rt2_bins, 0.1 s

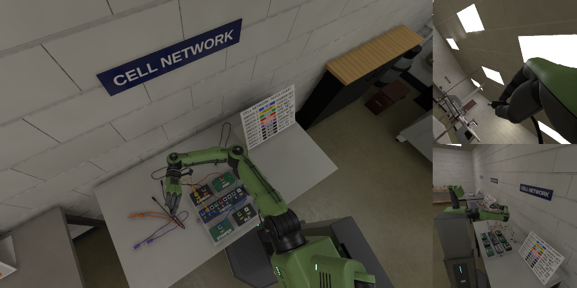R 445 -353 1259, 46 82 -35, -14 45 88, 1, tips 16 35 124, 18 57 125, 7 45 63, -10 43 56. Base. Camera 330 -210 2116, -16 -39 -91, -94 33 2

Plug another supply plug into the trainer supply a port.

0 114 129 117 121 127 141 255 128 128 128 128 128 128 128 128 128 128 128 128 128 128 128
